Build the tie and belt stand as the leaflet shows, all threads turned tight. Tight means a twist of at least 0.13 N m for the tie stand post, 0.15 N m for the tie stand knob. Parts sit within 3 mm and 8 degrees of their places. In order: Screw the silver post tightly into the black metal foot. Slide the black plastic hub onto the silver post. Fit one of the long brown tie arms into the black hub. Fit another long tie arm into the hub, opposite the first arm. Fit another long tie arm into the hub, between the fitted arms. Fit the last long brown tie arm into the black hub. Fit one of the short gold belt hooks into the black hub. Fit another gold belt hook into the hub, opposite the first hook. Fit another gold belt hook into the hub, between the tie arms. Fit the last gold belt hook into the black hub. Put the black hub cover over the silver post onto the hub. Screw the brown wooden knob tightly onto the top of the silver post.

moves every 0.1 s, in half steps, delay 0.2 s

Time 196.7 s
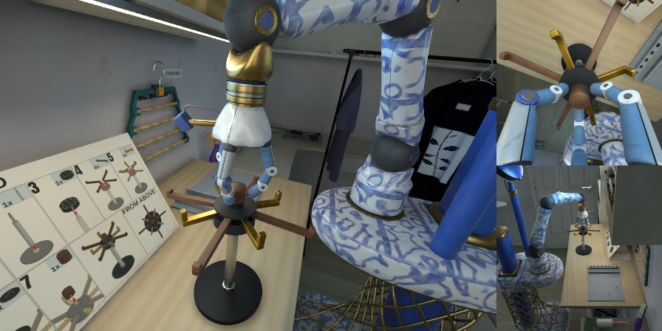C524 R499555331500600500540500592040t500472647i524514646m476514646e568473370

R500500500500476500500
R500500500500434500500
R501500502502404499500
R500500500502396499500
R500500500500394500500
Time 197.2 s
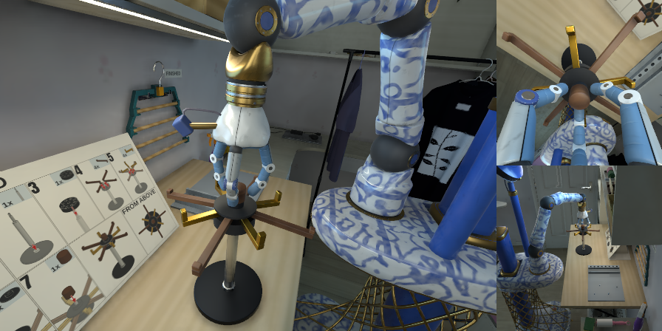C524 R499555331500600500507500600040t500472647i524514646m475514647e568473371

R500498500500394500500
R501498502500394500500
R500500500501396497500
R500500500501396497500
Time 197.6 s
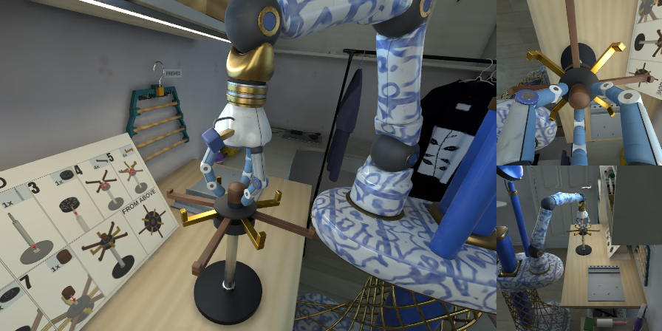C524 R499555331499600500432500573041t500472647i524514646m475514647e567473373

R500500500499394498500
R500500500500396500500
R500500500502396499500
R500500500502396499500
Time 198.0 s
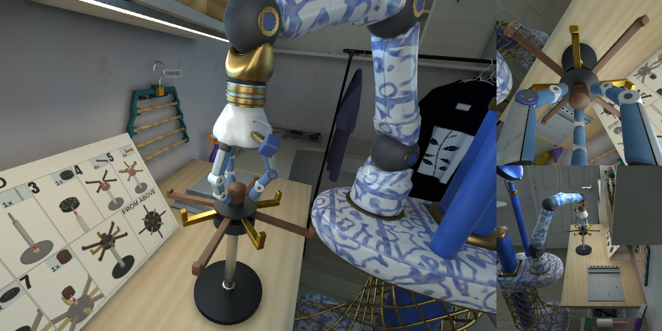C524 R499555331500600500400500502040t500472647i524514646m475514647e565473375

R500500500501394497500
R501500502501396497500
R498500501500396500500
R500500500500394500500
